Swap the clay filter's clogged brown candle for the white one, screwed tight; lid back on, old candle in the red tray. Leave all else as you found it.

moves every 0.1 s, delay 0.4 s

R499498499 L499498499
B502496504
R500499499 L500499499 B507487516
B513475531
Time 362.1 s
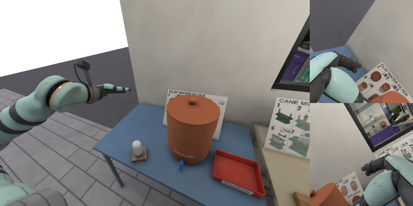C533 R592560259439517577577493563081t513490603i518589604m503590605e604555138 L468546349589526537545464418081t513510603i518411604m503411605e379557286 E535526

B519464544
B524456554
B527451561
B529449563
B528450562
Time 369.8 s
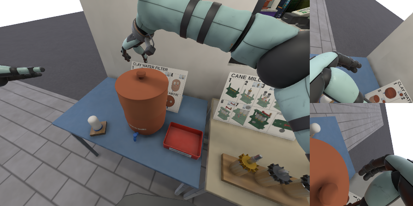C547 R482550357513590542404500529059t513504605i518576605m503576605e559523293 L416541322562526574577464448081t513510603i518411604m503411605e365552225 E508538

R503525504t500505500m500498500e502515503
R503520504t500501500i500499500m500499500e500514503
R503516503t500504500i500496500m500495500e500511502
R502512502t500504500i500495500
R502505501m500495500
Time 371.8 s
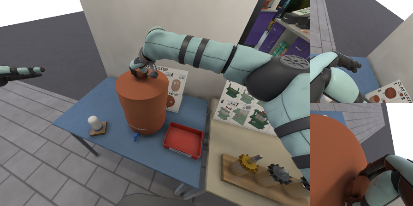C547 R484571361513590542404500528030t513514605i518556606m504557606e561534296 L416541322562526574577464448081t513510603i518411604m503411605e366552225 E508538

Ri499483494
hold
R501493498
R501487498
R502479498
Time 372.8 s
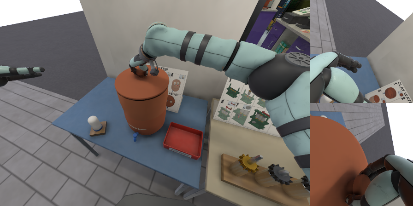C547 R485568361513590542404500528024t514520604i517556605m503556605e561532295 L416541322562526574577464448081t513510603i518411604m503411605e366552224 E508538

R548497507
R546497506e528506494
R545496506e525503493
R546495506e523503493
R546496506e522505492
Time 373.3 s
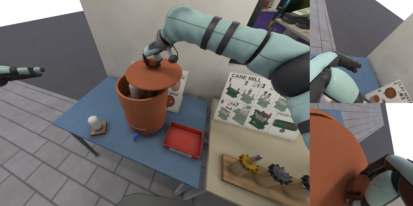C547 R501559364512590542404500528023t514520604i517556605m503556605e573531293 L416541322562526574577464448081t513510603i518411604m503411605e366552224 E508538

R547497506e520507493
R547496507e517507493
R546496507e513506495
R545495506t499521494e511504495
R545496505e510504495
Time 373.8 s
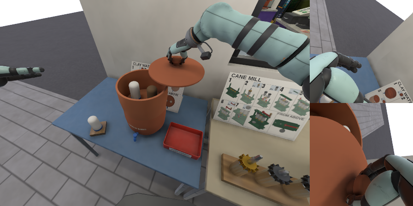C547 R526559368512590542404500528023t513520604i517556605m503556605e588533289 L416541322562526574577464448081t513510603i518411604m503411605e365552224 E508538

R542496505e507503496
R536497504e504503497
R528495503e500501501
R520496502e498501502
R512496500e498500501
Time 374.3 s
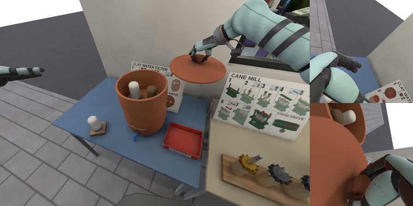C547 R552559373512590542404500528023t513520604i517556605m503556605e597537285 L416541322562526574577464448081t513510603i518411604m503411605e365552224 E508538

Re499498499
hold
hold
hold
hold
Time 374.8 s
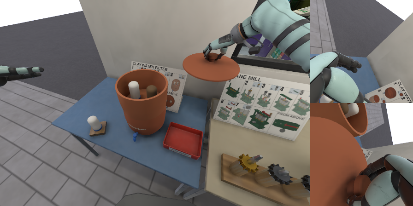C547 R566559376512590542404500528023t512520604i517556605m503556605e598538284 L416541322562527574577464448081t513510603i518411604m503411605e365552224 E508538

hold
hold
hold
hold
L503499498500501498500
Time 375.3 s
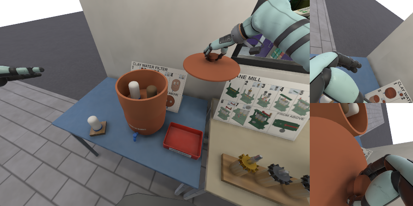C547 R566559376512590542404500528023t512520604i517556605m503556605e599537284 L416541322562526574577464448081t513510603i518411604m503411605e365552224 E508538

L508499499499503494500
L513500500499506489500
L518500500498508484500
L523498499497510479500
L527495498496512475500
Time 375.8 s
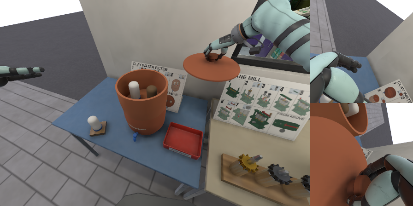C547 R566559376513590542404500528023t512520604i517556605m503556605e599537284 L416541322563526573577463447081t513510603i518411604m503411605e365552224 E508538

L531490498495514469500
L533485497494516464500e502513518
L533478497493516459500e502513519
L530471497490516455500e503514523
L525466499488517452500e505514527
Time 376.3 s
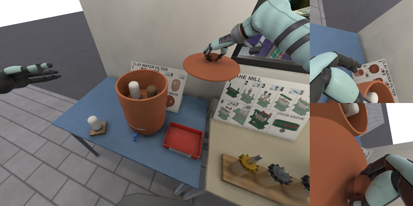C547 R566559376513590542404500528023t512520604i517556605m503556605e599537284 L428540322579505561550438440081t513510603i518411604m503410605e365557229 E508538

L518462502485517448500e506514528
L511460507481517446500e507513531
L504463515476516446500e509512535
L499469524472515447500e511510537
L497477532468514448500
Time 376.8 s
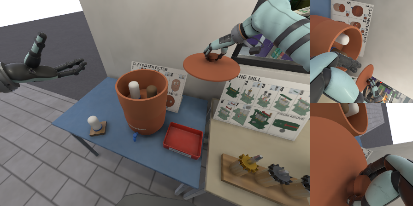C547 R566559376513590542404500528023t512520604i517556605m503556605e599537284 L445526321575448541471419449081t513510603i518411604m503410605e366564240 E508538

L499489539464513451500
L506501541460513455500e516500538
L515512540457513459500e518498538
L526522535455513463500e520496537
L537528525454514468500e521494535
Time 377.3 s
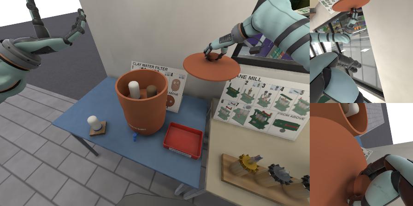C547 R566559376513590542404500528023t512520604i517556605m503556605e599537284 L445507334516424563403477497081t513510603i518411604m503410605e371569258 E508538

L547532513454515474500e522493534
L554535501455515480500
R499495497 L557536490457514486500
L555535481459513491500
L549534474462511496500
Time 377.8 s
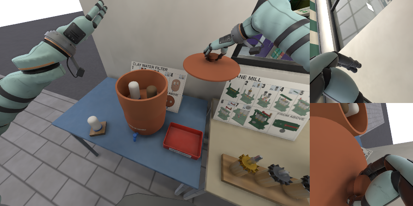C547 R566559376513590542404500528023t512520604i517556605m503556605e599537284 L453517355499483599414550507081t513510603i518411604m503410605e381568278 E508538

L541531471466510500500
L533527470471508503500
L524523472476506505500
L517519476480504505500
L512514480485503505500
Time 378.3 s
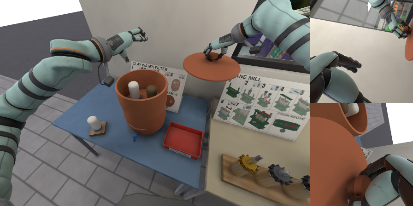C547 R566559375513590542404500528023t512520604i517556605m503556605e599537284 L486541350528561574430566472081t513510603i518411604m503410605e394562293 E508538

L508508485490503504500
L504503491494502502500
L500500495
L499499497499500500500
hold
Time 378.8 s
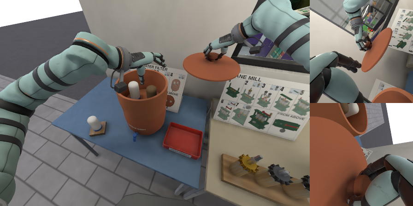C547 R566559375512590542404500528023t512520604i517556605m503556605e599537284 L498555336527588539422544455081t513510603i518411604m503410605e401555299 E508538

hold
hold
hold
L499497498
L499496497
hold
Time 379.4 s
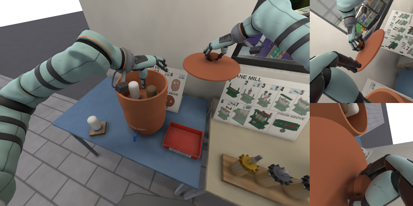C547 R566559375512590542404500528023t512520604i517556605m503556605e599537284 L499557334526591533421539453081t513510603i518411604m503410605e402554300 E508538

hold
L499498497
hold
L500499499500501501500t500498501i500502501m500503500
L499502502500506504500t500495501i500505501m500505500
L498504506499511506500m500505500
L498505509499514507500t500494500i500506500m500505500
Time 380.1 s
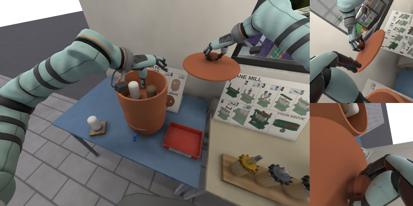C547 R566559375512590542404500528023t512520604i517556605m503556605e599537284 L499556334526591533421540453081t513510603i518411604m503410605e402554300 E508538

L498506509499516508500t500495500i500505500m500505500e509505505
L497506509499516509500t500496501i500502500m500502500e513505507
L497506509499516508500t500482501i500511501m500507500e513503507
Rt501521494m501491496 L498506509498516508500t500496500i500503500m500501500
L498506509498516508500t500487500i500508501m500504500
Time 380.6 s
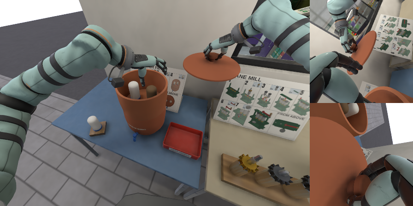C547 R566559375512590542404500528023t512520604i517556605m503556605e599537284 L499559337523593528412532466076t513505604i518417605m503416605e403554300 E508538

L498506509498516507500t500508499i500495499m500499500
L498506509497516507500
L497506509497517507500
L497506509497517506500i500498500
L497506509497516505500
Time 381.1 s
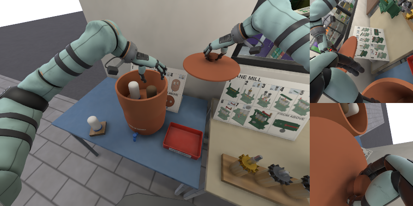C547 R566559375512590542404500528023t512520604i517556605m504555605e599537284 L498563343515597519402516495058t513494605i518425606m503421605e409555304 E508538

L498506509497516505500
L498506509497516506500
L497505509497516506500
L498504508497514505500
L498503506498511504500
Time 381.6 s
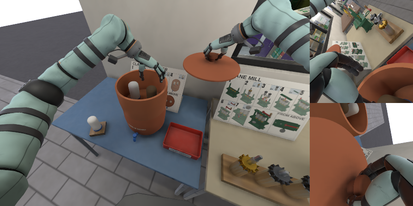C547 R566559375512590542404500528023t512520604i517556605m504555605e599537284 L496568348508599509404506526067t513501605i518420605m503421605e420553308 E508538

L498501502499507502500
hold
hold
hold
hold
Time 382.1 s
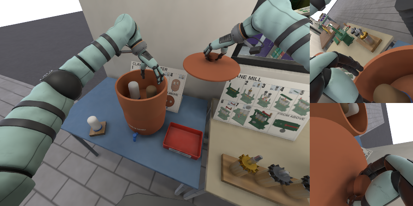C547 R566559375512590542404500528023t512520604i517556605m504555605e598537284 L495572354501600501415500552068t513501605i518421605m503420605e435548311 E508538

L499508500500506500500
L499518501500512501500
L500521501500514501500
L499521499500515500500t500497500i500502500m500503500
L499522497501516500500t500495500m500502500
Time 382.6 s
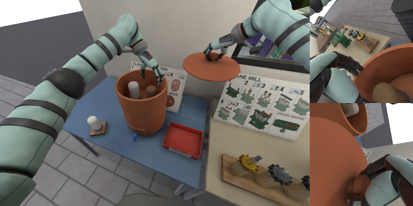C547 R566559375512590542404500528023t512520604i517556605m504555605e599537284 L495572354500600500416500554068t513501605i518421605m503420605e437547312 E508538

L498521497501515500500t500484501i500510501m500506500
L498517497500513500500t500497500i500503500m500504500
L499513497500510501500t500494500i500507500m500509500
R499496497 L499507496501506501500t500500499i500507499m500505500
Li500503500m500505500
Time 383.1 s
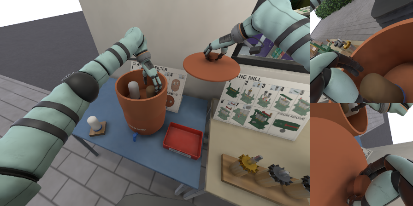C547 R566559375512590542404500528023t512520604i517556605m504555605e598537283 L495584356500600500434500575064t513499605i518422605m503422605e447551311 E508538

Lt500497500i500497500m500505500
Lt500493500i500505500m500503500
Lt501476496i499517498m500507499
Rt502521494i501483494 Lt503463488i499528494m500513496
L498498495500497500500t504461486i499529493m500515496
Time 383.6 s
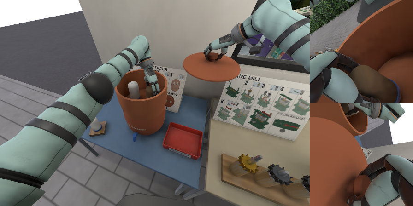C547 R566559375512590542404500528023t512520604i517556605m504555605e598537284 L495591356499600500446500584048t513491605i518429605m504430605e458550310 E508538

L498498495500484500500t504463487m501516496
L498498495501471499500t504467490i499525495m501513497
Ri498485495 L497498496501464499500t506473493i499519497m500510498
L498498497500455499500t510480496i498513498m500507499
Ri497484495m500494498 L499498498500448499500t513485498i498509499m499505499
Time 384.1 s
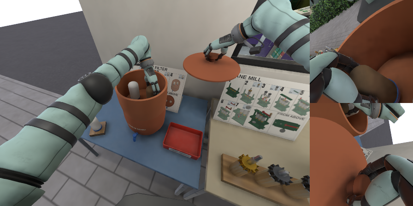C547 R566559375512590542404500528023t513520604i518556605m504555605e598537284 L495591356499600500446500584043t512487604i518430605m503432605e456551310 E508538

L499498498501446499500t512489499i498506500m500504500
L499498497501445499500t507491499i499505500m500502500
L499498496500445499500t504493499i499504500
L500498496500446499500t503490499i499506500
Rt502520495i498482494 L501498496501446499500t503484498i500511499m501505499
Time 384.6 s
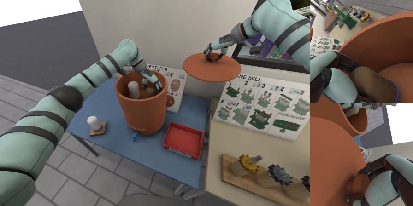C547 R566559375512590542404500528022t513520604i520556605m504554604e599537283 L495591356498600500403498524044t510489605i518432605m503433605e427561309 E508538

L501498496501446499500t504476495i500517497m501508498
L502498497501446499500t504472494i500520497m501510498
L502498498500446500500i499519497
L502497498500446501500t505475494i499517497m501509498
L502497498501445501500t505477496i499515498m501507499
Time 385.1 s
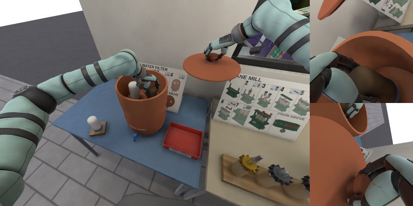C547 R566559375513590542404500528021t513520604i519556605m504553605e599537283 L495591355499600500431499428045t513489604i517430606m503433605e413556305 E508538

L502497499501445501500t504480496i500513498m501506499
L502497500501447501500t504483497i500512499m501505499
L501497500501453501500t504485498i500510499
L501499499500460502500t504486498i499509499m501504499e552464492
L501498499500466501500t503490499i500506500m500503500e554454484
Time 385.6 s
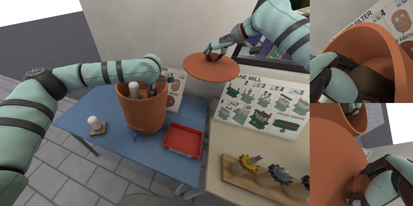C547 R566559375513590542404500528022t514520604i518556605m504553605e599537284 L495591355500600499527499404043t513488605i517431605m503433605e429545311 E508538

L500496501502479500500t501497500i500503500m500501500e538472487
L500496501502492500500t499501500i500501500m500500501
Lt500502500i500499500m500499500
L498497500500504500500t501502500i500499500m500499500
L499497500500524500500t501502500i500498500m500498499
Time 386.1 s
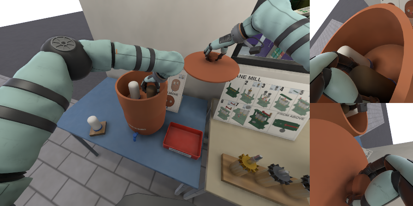C547 R566559375512590542404500528023t514520604i518556605m504554605e598537284 L495591355500600499589500455044t513488604i517430605m503433605e455525308 E508538

L499498499500544500500t501506500i500495500m500495499
L498497497500552500500t501506500i500496500m501495500
L498497497500553499500t501504500i500499500
L498498499500554499500t501501500
Rt500521494m500494497 L498498499500554499500i500501500
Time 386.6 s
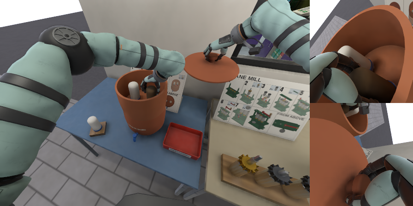C547 R566560376512590542404500528023t514520604i518556605m504554605e598537284 L495591356500600499589500454049t511492604i518429605m502431606e454523307 E508538

L498498499500554499500t500499500
L499499499500554499500
L499499499500554499500
L498498499500554499500
L498498500500554499500
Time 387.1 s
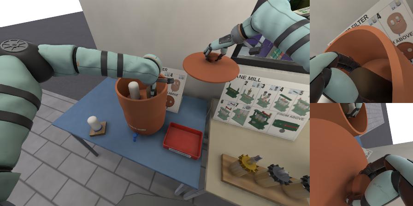C547 R566560375512590542404500528023t514520604i518556605m504554605e599537284 L495591355499600499500499400058t513496604i518426605m503426605e426530308 E508538

L499498500499554499500
L500499499499554499500
L500498499499554499500
L501498498499554499500
L501498497499553500500e561510512
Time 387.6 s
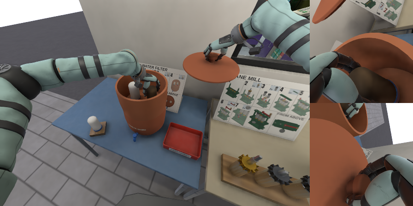C547 R566560375512590542404500528023t514520604i518556605m503554605e599537284 L495591356498600501414499449057t513496604i518426605m503426605e413542306 E508538

L501498497499546500500e564507508
L500498497499539500500e565501503
L500499497500534501500t500497500i500502500m500502500
L500499496500522501500t500495500i500505500m500505500
Lt500495500
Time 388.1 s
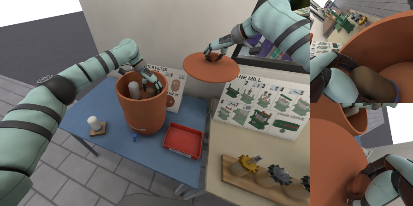C547 R566560375513590542404500528023t514520604i518556605m503554605e599537284 L495591356500600501412499548057t513496604i518426605m503426605e432552311 E508538

Rt499521494 L498498494t500495500i501500500m500505500
L496498495501499501500t500495500i500498500m500505500
L496498495501487501500t500494500i500504500m500502500e476516503
L498498495500472500500t502478496i499516498m500507498e455525503
L497498496500464499500t504463489i499526495m500511497
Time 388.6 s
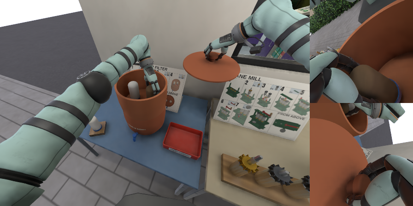C547 R566559375512590542404500528023t514520604i518556605m503554605e598537283 L495590356500600499445501584051t513492604i518429605m504429605e457549310 E508538

L497498496500456499500t506459486i499526494m500513496
L498498497501449499500t506461487m500514497
L499498497501446499500t507466490i500523495m501513497
L499498497500446499500t506472493i500519497m501510498
L500498497500446499500t505480496i500513499m501507499
